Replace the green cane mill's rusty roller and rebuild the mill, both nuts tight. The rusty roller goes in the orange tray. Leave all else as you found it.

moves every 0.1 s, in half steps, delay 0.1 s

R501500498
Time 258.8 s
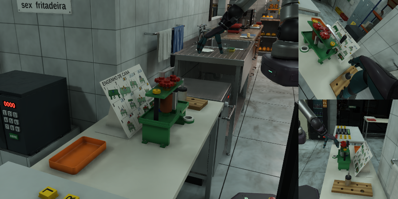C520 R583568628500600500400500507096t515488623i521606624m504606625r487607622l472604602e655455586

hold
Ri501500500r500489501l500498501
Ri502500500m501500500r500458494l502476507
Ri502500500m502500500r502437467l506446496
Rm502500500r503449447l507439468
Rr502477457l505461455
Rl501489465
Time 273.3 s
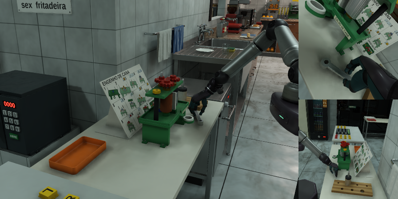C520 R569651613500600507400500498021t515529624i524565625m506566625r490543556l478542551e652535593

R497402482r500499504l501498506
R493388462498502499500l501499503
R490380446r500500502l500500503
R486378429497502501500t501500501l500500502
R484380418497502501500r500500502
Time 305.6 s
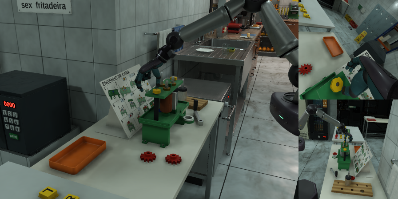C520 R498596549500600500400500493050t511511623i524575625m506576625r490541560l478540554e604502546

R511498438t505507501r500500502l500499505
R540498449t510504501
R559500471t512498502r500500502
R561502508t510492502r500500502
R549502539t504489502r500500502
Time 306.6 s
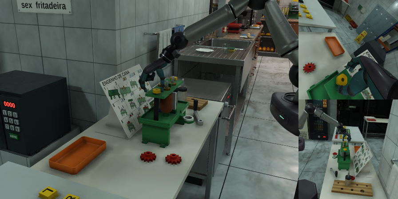C520 R503595548500600500400500493058t521504625i524577625m506576625r490541566l478539559e607499545

R454498464t493515500
R481498445t499518500
R510498437t505516500
R539498451t511511500
R557500470t514502501
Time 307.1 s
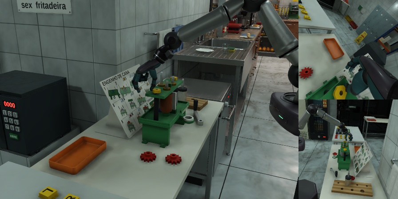C520 R497595541500600500400500492034t508527622i524577625m506576625r490541566l478539559e603500542

R561500506t511494501
R550502537t506490502
R521502556t501487502
R493502562t496487502
R466502549t493489501
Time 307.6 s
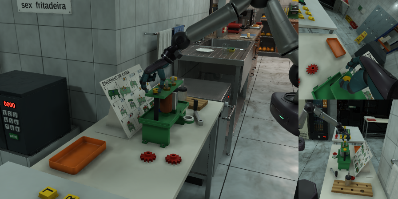C520 R505594544500600499400500493046t528515624i524577625m506576625r490541566l478539559e608498544

R447502530t488497500
R444500498t487507500
R452500467t490515500
R479500444t497517500
R510498437t504516500
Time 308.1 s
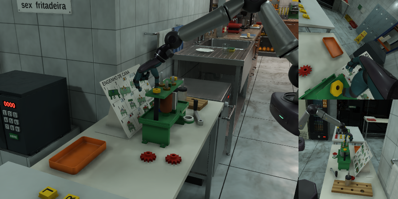C520 R497595547500600500400500493053t506509624i524577625m506576625r490541566l478539559e603502545

R540498449t510511500
R559500471500502500500t512503501
R559502507t511495502
R550502537t507489502
R523504557t502486502
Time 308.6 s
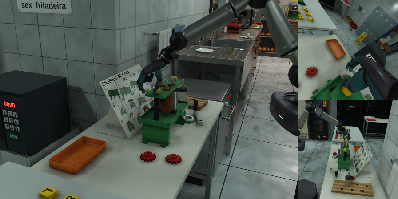C520 R504594540499600500400499493032t522529623i524577625m506576625r490541566l478539559e607497541

R495502563t496485502
R465502551t493487502
R448502533t490495501
R444502498t490505500
R452502467t489514500
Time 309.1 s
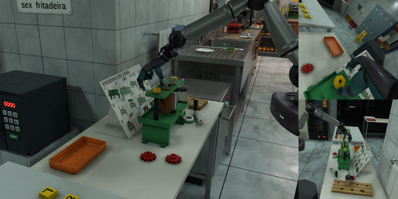C520 R500594549500600500400500493062t517500624i524577625m506576625r490541566l478539559e604501545

R464500446t493519500
R478500438t501520500
R498500440t508516500
R520500444t512510500
R552498464t507501500
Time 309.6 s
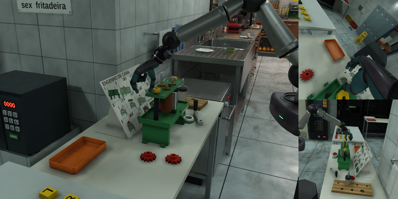C520 R495595539500600500400500493038t512523624i524577625m506576625r490541566l478539559e601501539

R579498489t503495501
R580500528t501493501
R568502558
R540502559
hold
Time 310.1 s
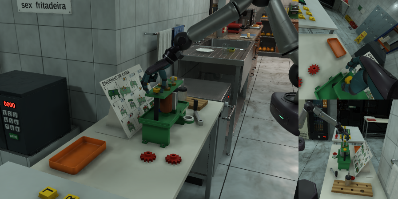C520 R508595543500600500400500494044t515517624i524577625m506576625r490541566l478539559e610496542

hold
hold
hold
hold
R503500499500530500500
R503502499500560500500e480476402
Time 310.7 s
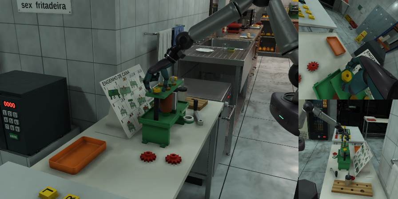C520 R508595545500600500400500494044t515517624i524577625m506576625r490541566l478539559e610496542

R502500497500584500500e471474360
R501494498500596500500e469484349
R500492500502600501500
R501492503502598501500
R499490502502572504500
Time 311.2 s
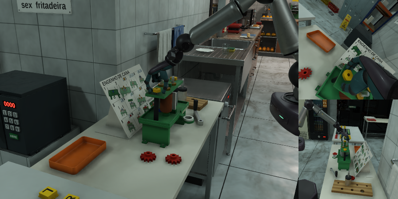C520 R509596544502600499411502546044t515517624i524577625m506576625r490541566l478539559e604493515

R501492503502544504500
R501494503
hold
hold
hold
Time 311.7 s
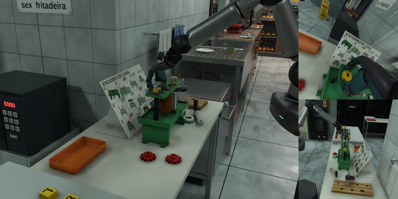C520 R509595545500600499426500567044t515517624i524577625m506576625r490541566l478539559e602494507

R503496499t500506500i500496500m500495500
hold
R503494499i500496500m500495500
Rt500504500i500496500m500495500
Rt500504500m500495500
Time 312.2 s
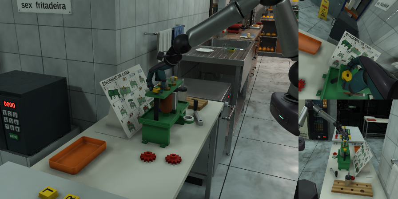C520 R509595544500600500426500567034t515523624i524572625m506571625r490541566l478539559e602494507

Rt500504500i500496501m500499500
Rt500499500i500496501
R503500499500496500500t500499500i500495500
R503500499500472500500t500505499i499498499m500496499
R503502499500444500500t501514497i499494498m500492498r500500498l501501498
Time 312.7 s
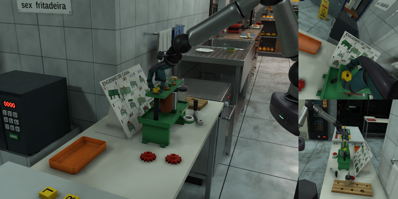C520 R509594544500600500426500567031t515524625i524568626m506571626r490541566l478539559e603494507

R503500499500420500500t502521494i498490497m500489496r500500497l501501497
R503498499500408500500t502522493i499489497m500488496e534496643
R502498501500404500500t501522493i499488497m499488496r500500497l501501498e533508652
R502498501499400502500r500500497l501501498
R500498500499398502500l500500498
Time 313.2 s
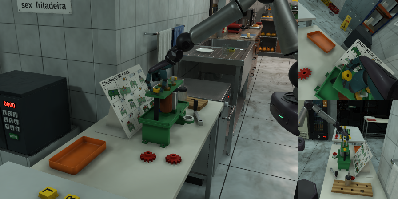C520 R509595544501600500402501521026t516527624i524567625m506569625r490541562l479540556e608493532

R500498500498392503500i498489497r500500497l500500498e522566676
R500496500498386503500
R502496501496380502500i498490497r500501497l500501498
R502496501496378502500
R502496501496378502500
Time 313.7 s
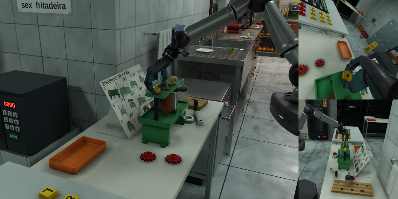C520 R509595544501600501413501450026t515526624i524566625m505568625r490541558l478541553e610508562

R500496500497380501500t502523493r500501498l500501498
R501496498497404501500
R501494498498438499500
R503490499
R502482497500488500500
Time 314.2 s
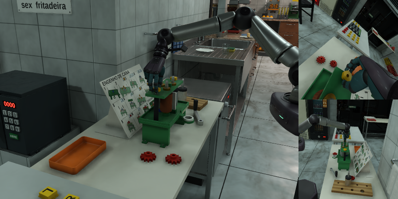C520 R509594545500600500460500408026t516526624i524567625m505568625r490542556l478542551e602522570

R502476497
R502468497
R497466493500510500500
R489468488500524500500
R475480477500536500500
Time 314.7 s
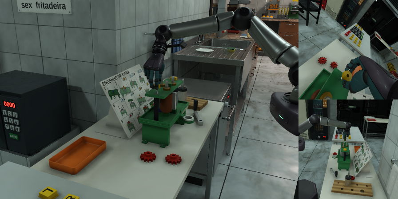C520 R508589544500600500461500408026t515526624i524567625m505568625r490542556l478542551e603520568

R462494466500544500500
R451510459500548500500
R445520455500550500500
R445532455500552500500
R447540456500552500500
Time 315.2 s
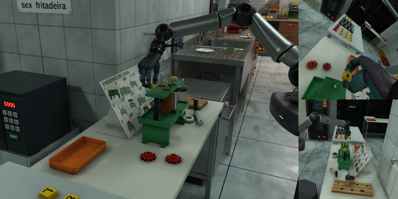C520 R500589538500600500436500423026t515526624i524567625m505568625r490542556l478542551e600516562

R451548461500552500500
R457552467501552503500t500523492m501490496r500501500
R462558473501552503500
R468562479501552503500
R471566482500550500500
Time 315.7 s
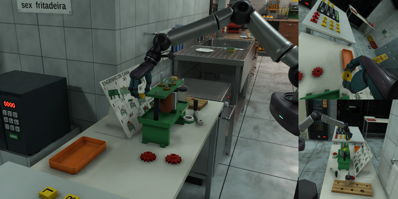C520 R491599531500600500414500449026t513527624i524567625m506569625r490543556l478542551e594514553

R474568485500550500500t504522494m500488496
R476572489500550500500
R478574490502552501500
R477576492502552501500
R475576491502552501500
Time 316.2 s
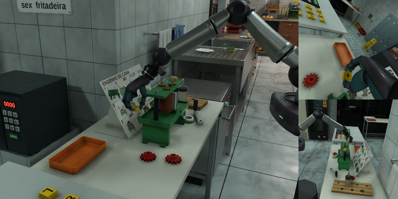C520 R485613529501600499402501481026t513526624i524567625m507569625r490543556l478542551e586515539

R472578489502550501500
R470578488502550501500
R466580486502550501500
R466582486502552501500t504523493
R465586484502552501500
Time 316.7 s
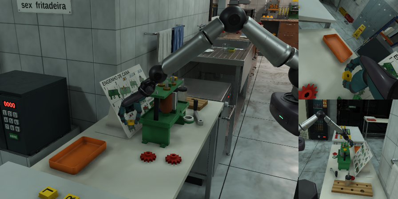C520 R479629527501600499401501514026t513526624i524567625m507569625r490543556l478542551e575523517

R466592486502552501500
R473592487502546501500
R480588490501540503500
R490574494501528503500
R496560495
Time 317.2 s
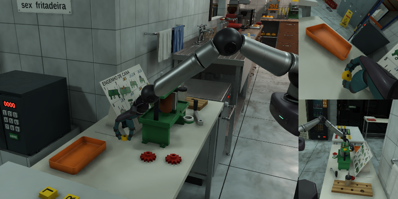C520 R474645524501600500409501542027t514526624i524567625m507569625r490543556l478542551e568538499

R498548499
R502538501
R502526501
R502514501
hold
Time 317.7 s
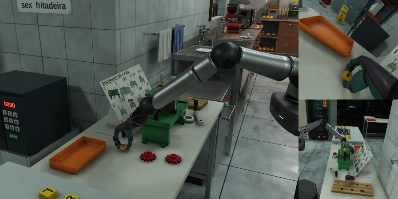C520 R473655524500600500413500548027t514526624i524567625m507569625r490543556l478542551e566548494

hold
Rt504523493m499488496
hold
Rt504521494i499491498m499489496
Rt501510498i499496499m500495498
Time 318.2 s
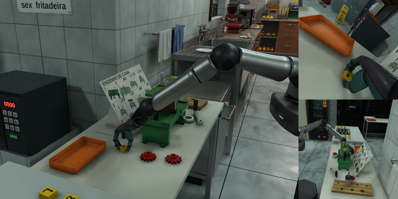C520 R473655524500600500412500548026t515526624i524567625m506569625r490543556l478542551e566549494

R502496501t499500500i500501500m501501500
R502490501t499497500i500502500m501503500
R503482502t499496500i500504500m501505500
R503466502t500491500i500509500m500508500r500499502l500499501
R503448502i500507500m500506500r500498506l501498505
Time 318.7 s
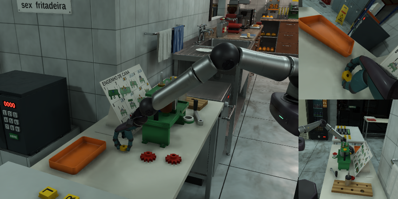C520 R473654524500600500413500548034t515522624i524571625m507573625r490543556l478542551e566547494

R503426507500506500500t500495500m500503500r500499505l500498504
R504404517500512500500t500499500r500499503l501499506
R507390538500520500500m500499500r500500502
R509382560500524500500r500500502l501499504
R514386582498528499500r500500502l500500502
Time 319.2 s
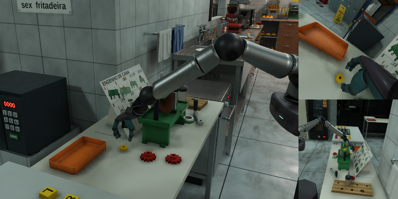C520 R473639526499600500416499554045t515516625i524577625m507577625r490541562l479540558e570536494

R518392602498530499500r500500502
R523400612498532499500r500500502l500500501
R526408619500532500500
R531414622501532498500r500499501
R537420624501532498500r500499501
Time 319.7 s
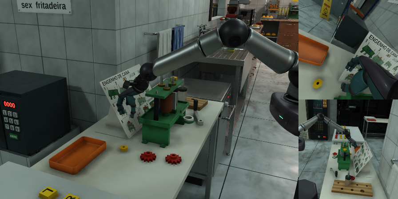C520 R476621544500600499427500568045t515516625i524577625m507577625r490541565l479539560e573528499

R543424625500532500500
R550426625500532500500
R559430623500532500500
R566432619500534500500
R578436612500534500500
